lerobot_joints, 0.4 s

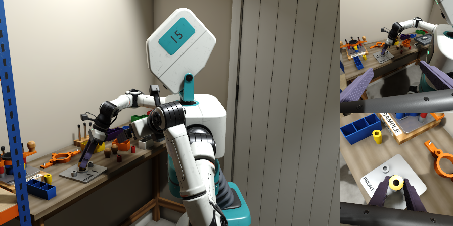R joints 88 43 -84 119 -113 82 62, 500 -120 887, 45 12 -88, 26 -97 0, 38. L joints 4 68 63 131 -37 91 3, 237 232 1148, 31 -83 -46, -89 -43 16, 128. Torso joints 269. Base. Camera 199 1270 1515, -5 -96 -28, -100 5 0
{"right_j1.pos": 88.3, "right_j2.pos": 42.6, "right_j3.pos": -83.9, "right_j4.pos": 118.7, "right_j5.pos": -113.3, "right_j6.pos": 81.5, "right_j7.pos": 62.0, "right_grip.pos": 30, "left_j1.pos": 4.1, "left_j2.pos": 67.9, "left_j3.pos": 63.0, "left_j4.pos": 131.3, "left_j5.pos": -36.5, "left_j6.pos": 91.4, "left_j7.pos": 3.1, "left_grip.pos": 100, "t1.pos": 269.4, "forward.pos": 0.0, "left.pos": 0.0, "turn_left.pos": 0.0}

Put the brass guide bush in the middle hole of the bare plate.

{"right_j1.pos": 88.3, "right_j2.pos": 41.8, "right_j3.pos": -84.0, "right_j4.pos": 117.5, "right_j5.pos": -111.8, "right_j6.pos": 82.3, "right_j7.pos": 61.3, "right_grip.pos": 0, "left_j1.pos": 4.1, "left_j2.pos": 67.8, "left_j3.pos": 63.0, "left_j4.pos": 131.3, "left_j5.pos": -36.6, "left_j6.pos": 91.5, "left_j7.pos": 3.0, "left_grip.pos": 100, "t1.pos": 269.5, "forward.pos": 0.0, "left.pos": 0.0, "turn_left.pos": 0.0}
